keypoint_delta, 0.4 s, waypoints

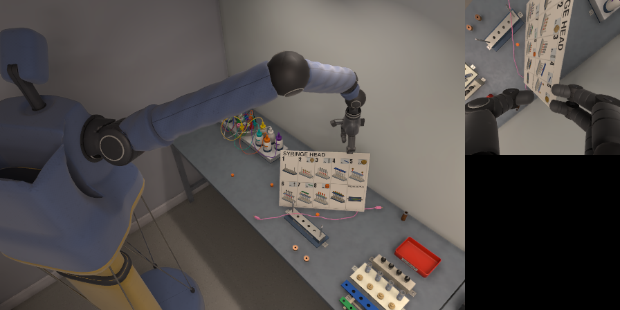R 410 1036 1058, 5 100 5, 12 -5 99, 26, tips 0 -25 158, 15 24 160, -15 23 160. Base. Camera 1402, -7 70 71, 99 10 0

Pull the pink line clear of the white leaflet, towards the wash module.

R597465395519500514516495514t500499500i500500500m500500500 B500500500
